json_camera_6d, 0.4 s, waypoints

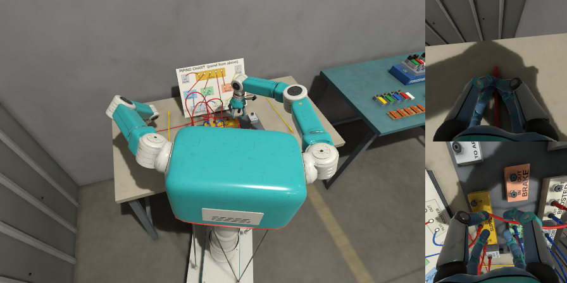R 132 -153 1308, -1 62 79, -59 63 -50, 36, tips 0 -25 123, 25 0 123, 0 25 123, -25 0 123. L -480 -40 1372, -70 54 47, -61 -79 -2, 1, tips 0 2 120, 6 0 122, 0 -12 120, -12 0 120. Base. Camera 1075, 1 -62 -79
{"right": {"position": [0.132, -0.153, 1.308], "rotation": [0.804, 0.472, -0.362, -0.595, 0.628, -0.502], "gripper": 0.036, "thumb": [0.000, -0.025, 0.123], "index": [0.025, 0.000, 0.123], "middle": [0.000, 0.025, 0.123], "ring": [-0.025, 0.000, 0.123]}, "left": {"position": [-0.480, -0.040, 1.372], "rotation": [-0.366, 0.303, -0.880, -0.615, -0.789, -0.016], "gripper": 0.001, "thumb": [0.000, 0.002, 0.120], "index": [0.006, 0.000, 0.122], "middle": [0.000, -0.012, 0.120], "ring": [-0.012, 0.000, 0.120]}, "base": [0.000, 0.000, 0.000]}

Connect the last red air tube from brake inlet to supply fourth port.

{"right": {"position": [0.130, -0.123, 1.346], "rotation": [0.804, 0.472, -0.362, -0.595, 0.628, -0.502], "gripper": 0.032, "thumb": [0.000, -0.024, 0.123], "index": [0.023, 0.000, 0.123], "middle": [0.000, 0.024, 0.123], "ring": [-0.023, 0.000, 0.123]}, "left": {"position": [-0.480, -0.039, 1.373], "rotation": [-0.368, 0.304, -0.879, -0.616, -0.788, -0.014], "gripper": 0.000, "thumb": [0.000, -0.020, 0.101], "index": [-0.029, 0.000, 0.087], "middle": [0.000, 0.019, 0.094], "ring": [0.019, 0.000, 0.093]}, "base": [0.000, 0.000, 0.000]}
